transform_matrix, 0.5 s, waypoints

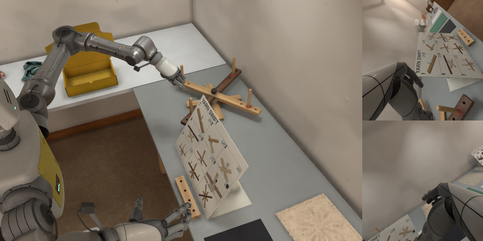R 421 -369 457, 53 73 -43, 81 -59 0, 104, tips 9 -10 133, 25 112 135, 7 113 135, -11 113 131. L 686 300 267, 44 5 -90, -35 93 -12, 38, tips 12 -13 134, 16 -88 135, 7 -47 80, -11 -43 71. Base. Camera 363 -786 1125, 21 70 -69, 94 -34 -6
right matrix: 0.249 0.809 0.533 0.421 0.345 -0.588 0.732 -0.369 0.905 0.001 -0.425 0.457; gripper: 0.104; thumb: 0.009 -0.010 0.133; index: 0.025 0.112 0.135; middle: 0.007 0.113 0.135; ring: -0.011 0.113 0.131
left matrix: -0.828 -0.352 0.436 0.686 -0.369 0.928 0.048 0.300 -0.422 -0.121 -0.898 0.267; gripper: 0.038; thumb: 0.012 -0.013 0.134; index: 0.016 -0.088 0.135; middle: 0.007 -0.047 0.080; ring: -0.011 -0.043 0.071
base: 0.000 0.000 0.000

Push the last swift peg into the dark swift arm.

right matrix: 0.250 0.808 0.533 0.422 0.343 -0.589 0.732 -0.369 0.905 0.000 -0.425 0.456
left matrix: -0.845 -0.308 0.437 0.672 -0.324 0.945 0.039 0.299 -0.425 -0.109 -0.899 0.281; gripper: 0.039; middle: 0.007 -0.047 0.081
